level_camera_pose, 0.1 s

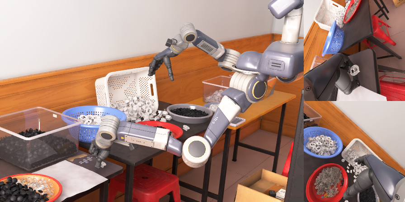R 70 437 1921, 0 100 0, -81 0 59, 96, tips 15 -12 123, 21 106 124, 4 106 125, -13 107 122, -28 104 102. L -158 709 1517, -33 94 2, -6 0 -100, 4, tips 18 -32 106, 18 -58 108, 7 -44 68, -9 -40 61, -21 -40 55. Camera 717, 2 28 96, 100 -7 0
R517609730500600500419500559096t500500500i500500500m500500500r500500500l500500500 L460677629467594502494500400004t500500500i500500500m500500500r500500500l500500500

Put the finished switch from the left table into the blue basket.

L460675629466594502494500400000t500498498i501506497m500500497r500500497l500500499
